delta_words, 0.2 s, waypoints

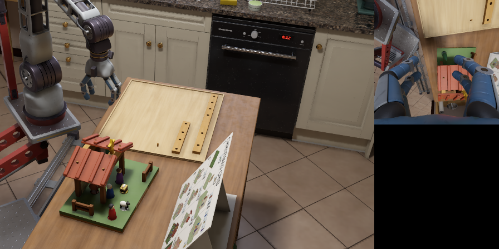R -242 993 1536, 0 100 0, 95 0 -31, 69, tips 18 -43 147, 18 43 147, -18 42 146, -18 -43 147. Base. Camera 1253, 3 58 81, 100 -5 0

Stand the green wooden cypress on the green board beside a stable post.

R left 30 up 21 away 38 tipaway 0 open 1t500499500i500501500m500500500r500500500 B500500500
